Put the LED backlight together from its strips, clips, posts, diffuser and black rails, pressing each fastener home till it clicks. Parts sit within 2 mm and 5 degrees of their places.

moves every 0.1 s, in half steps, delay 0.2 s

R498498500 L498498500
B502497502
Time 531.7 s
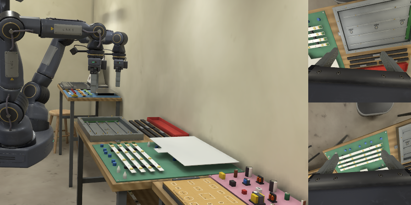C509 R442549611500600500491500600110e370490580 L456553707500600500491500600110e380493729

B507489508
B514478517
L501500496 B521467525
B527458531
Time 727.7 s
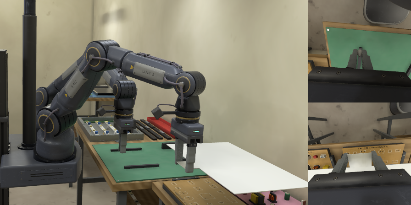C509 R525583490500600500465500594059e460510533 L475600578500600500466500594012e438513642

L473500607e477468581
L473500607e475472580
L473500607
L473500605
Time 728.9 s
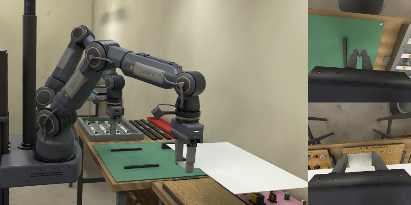C509 R525583490500600500465500594059e461510533 L458601647500600500466500594012e412494689

L473500607
L472502609
L473502607
L474500603
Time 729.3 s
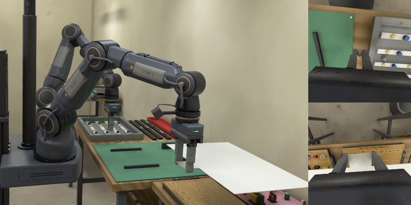C509 R525583490500600500465500594059e461510533 L453602670500600500466500594012e398493697

L473500605
L473502607
L473502607
L473500605
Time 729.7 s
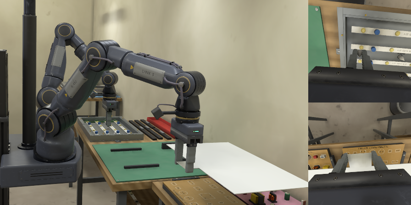C509 R525583490500600500465500594059e461510533 L447602693500600500466500594012e388492700

L473500605
L472502609
L473502605
L474502603
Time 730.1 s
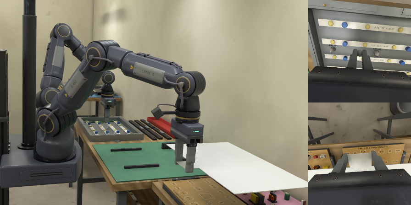C509 R525583490500600500465500594059e461510533 L442602716500600500466500594012e383493702

L473502607e503516530
L473502605
L474502603
L475500597
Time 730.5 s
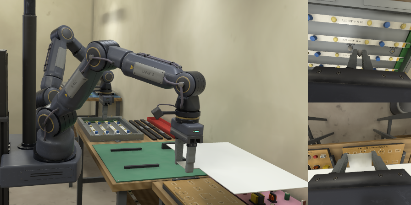C509 R525583490500600500465500594059e461510533 L436603739500600500466500594012e384495707

L477500587
L483500564
L489500538
hold
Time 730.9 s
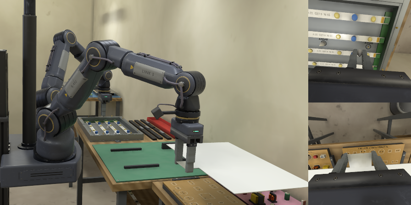C509 R525583490500600500465500594059e461510533 L431603760500600500466500594012e386500714

L497500503
hold
hold
hold
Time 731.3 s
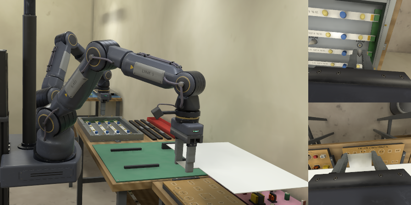C509 R525583490500600500465500594059e461510533 L430603765500600500466500594012e386501716

hold
hold
L498500500
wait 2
L498512500
L500526500
L498538500
L498544500
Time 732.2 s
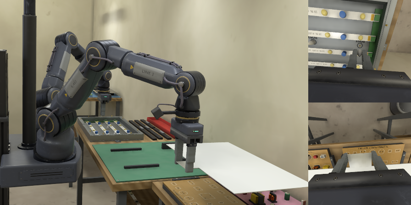C509 R525583490500600500465500594059e461510533 L430605765500600500466500594012e387502717

L498536500
L498524500
L498516500
L498512500
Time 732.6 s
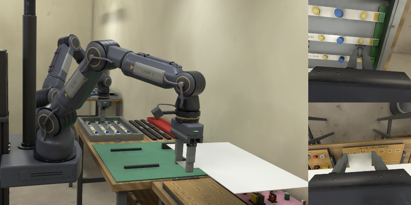C509 R525583490500600500465500594059e461510533 L430614765500600500466500594012e389505720

hold
L500502500
hold
hold
L498502500500500500510
